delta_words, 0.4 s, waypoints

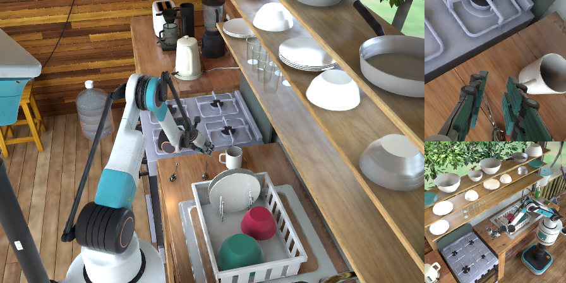R -21 1237 1494, 42 82 40, 81 -13 -57, 32. Camera 1334, 0 62 78, 100 0 0

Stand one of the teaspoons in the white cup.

R left 8 down 26 away 5 tipnear 10 ccw 21 tipleft 8
